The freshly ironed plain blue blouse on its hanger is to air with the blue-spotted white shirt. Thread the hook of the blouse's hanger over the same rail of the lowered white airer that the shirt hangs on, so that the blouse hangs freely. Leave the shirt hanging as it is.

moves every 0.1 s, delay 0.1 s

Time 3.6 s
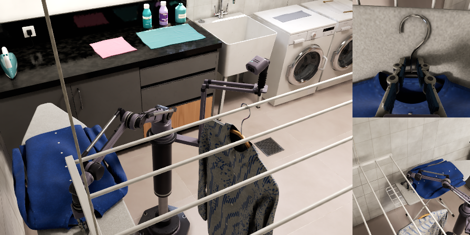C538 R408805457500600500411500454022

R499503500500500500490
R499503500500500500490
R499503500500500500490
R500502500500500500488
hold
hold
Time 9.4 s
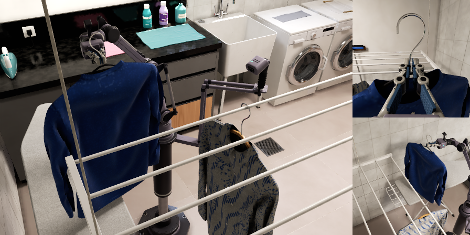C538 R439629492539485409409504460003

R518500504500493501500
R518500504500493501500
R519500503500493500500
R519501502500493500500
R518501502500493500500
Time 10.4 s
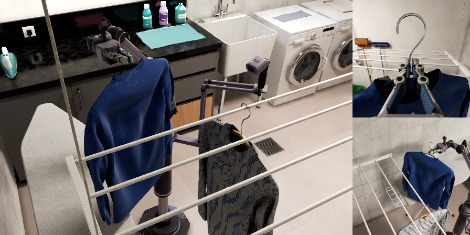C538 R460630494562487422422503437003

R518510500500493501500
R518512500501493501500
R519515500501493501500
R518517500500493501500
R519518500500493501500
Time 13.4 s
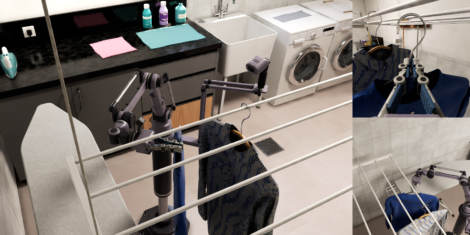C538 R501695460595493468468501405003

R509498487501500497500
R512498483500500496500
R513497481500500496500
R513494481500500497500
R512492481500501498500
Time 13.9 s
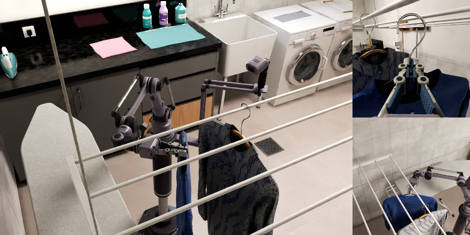C538 R506694453594489469469503405003

R510490483500501498500
R508487486
R506484490
R504482493500500499500
R502481496
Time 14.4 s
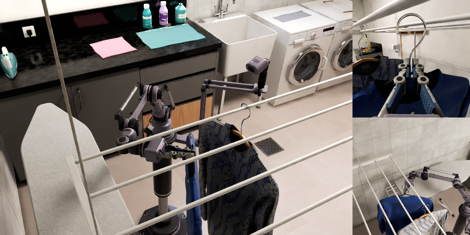C538 R511688444594487468468504405003

R501481499
R499483501
R498484504
R496487507
R494490510
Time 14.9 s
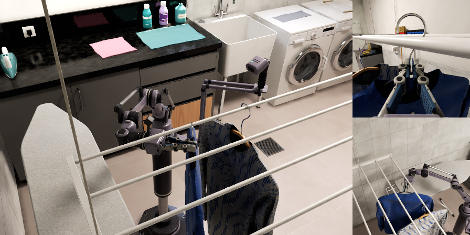C538 R511679444594487468468504405003

R494494512
R494499512500499500500
R495502511500496502500
R495505508500494503500
R497506507500494503500
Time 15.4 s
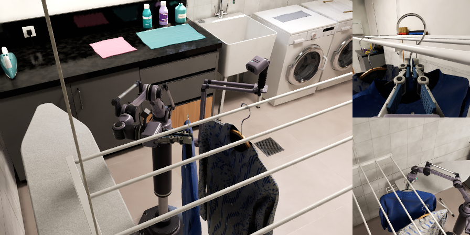C538 R508676450595488470470504405003

R498508505499494504500
R498509504499493504500
R498510503499493503500
R499511502499495503500
R500510501500496503500
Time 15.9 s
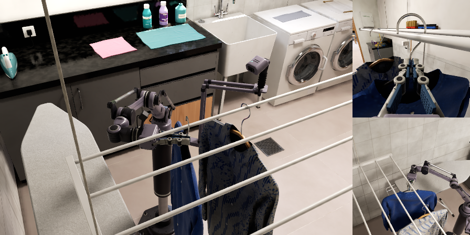C538 R507681453598494482482501402003

R500509500500496502500
R500507500500497502500
hold
R500501500
hold
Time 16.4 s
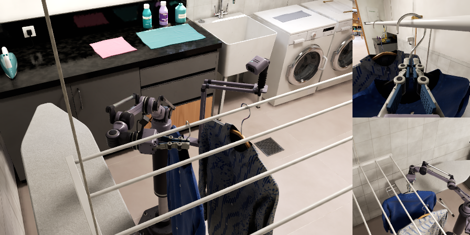C538 R506685453599498487487500401003

hold
R500500500500500500539
hold
hold
hold
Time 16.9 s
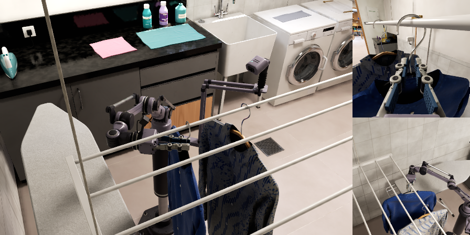C538 R506686453599498487487500401025

hold
hold
hold
hold
R499500500
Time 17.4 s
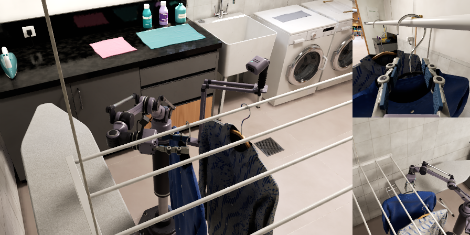C538 R506686453599498487487500401045

R492500501500502500500
R483501501500504500500
R472502501500506500500
R463503502499508500500
R459504502500508500500
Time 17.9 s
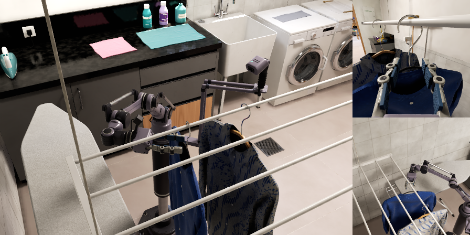C538 R499686454598498482482500402045

R458505501500507500500
R459505501500507500500
R463505501500506500500
R471505500500504500500
R480503500500502500500
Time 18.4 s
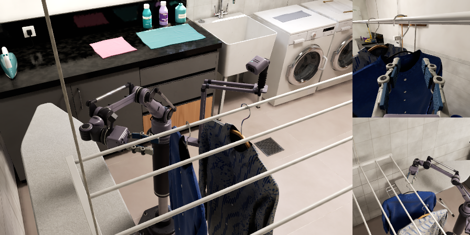C538 R477689455595498469469500405045

R490501500500501500500
hold
hold
hold
hold
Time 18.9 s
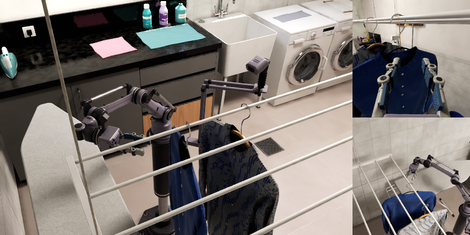C538 R471689455594498467466500406045

hold
hold
hold
hold
hold
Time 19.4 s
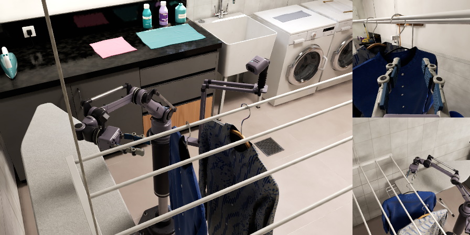C538 R471689455594498467467500406045

done
